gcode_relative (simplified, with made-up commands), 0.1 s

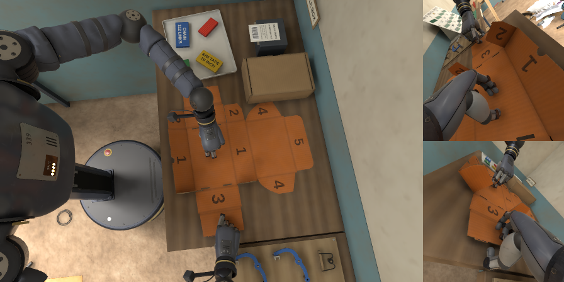R 531 -254 3, 5 20 -98, 21 96 21, 27, tips 16 18 106, 16 77 107, 6 44 74, -10 40 66, -22 39 59. L 518 41 17, 2 1 -100, -17 99 1, 32, tips 8 -19 124, 23 -65 124, 6 -67 125, -10 -42 59, -21 -41 54. Base. Camera 505 -149 902, 3 23 -97, 99 -12 0

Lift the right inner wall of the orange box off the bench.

T1 G91 G1 X0.0 Y0.0 Z0.0 A0.0 B0.0 C0.0 S27.0
T2 G91 G1 X0.0 Y0.0 Z0.0 A0.0 B0.0 C0.0 S17.3
T2 M100 (middle) 0.0 -0.6 0.9
